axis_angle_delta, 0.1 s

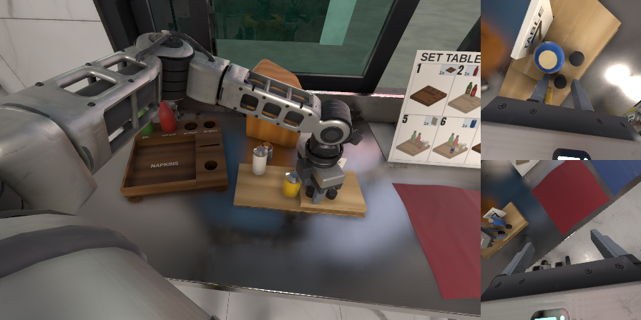R 365 -247 255, 43 0 -90, 0 -100 0, 110. L 454 55 40, 7 -7 -100, -70 -71 0, 42. Base. Head 32 47. Camera 107 43 470, 58 37 -73, 54 -84 0

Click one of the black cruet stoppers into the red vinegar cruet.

left position: 0.0 0.0 0.0; rotation: -0.33 -0.90 0.28 0.1; gripper: 1.3
base: 0.0 0.0 0.0
head: -0.2 -0.1
